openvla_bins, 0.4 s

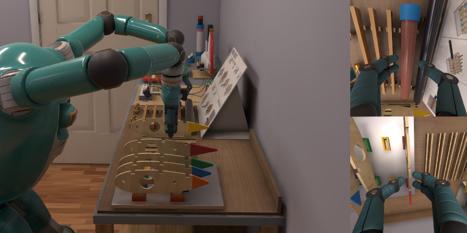R -13 41 1549, -2 92 40, 1 -40 92, 15, tips 0 -17 145, 12 16 147, -12 15 147. L 5 -76 2075, 2 96 29, 100 -2 0, 42, tips 0 30 146, 12 -29 147, -12 -29 147. Base. Camera 628, 1 -96 -29

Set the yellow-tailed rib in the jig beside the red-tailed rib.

128 106 199 130 128 128 30 128 128 128 128 128 128 128 128 128 128 128 128 128 128 128 86 128 128 128 128 128 128 128 128 128 128 128 128
